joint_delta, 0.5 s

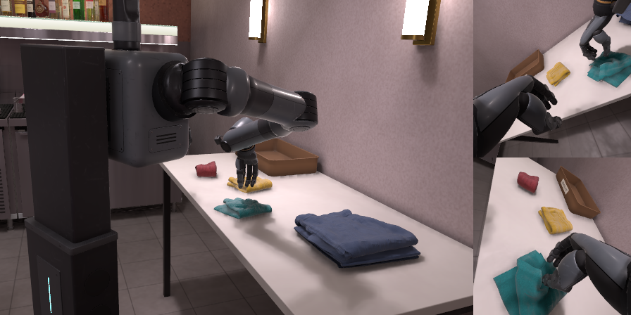R joints 73 30 -93 91 48 -53 70, 576 65 896, -14 -6 -99, 91 39 -15, 26, tips 17 25 124, 25 68 125, 6 68 125, -15 69 121. L joints -7 62 -5 131 47 -65 24, 492 308 992, 0 0 -100, -97 25 0, 26, tips 17 -26 124, 25 -68 125, 6 -68 125, -14 -68 121. Torso joints 729. Base. Camera -556 -853 1367, 74 62 -25, 65 -76 4

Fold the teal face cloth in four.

R473455506469445399688499t500501500i500500500m500500500r500500500 L499499499499499501499499t500500500i500500500m500500500r500500500 B500500500
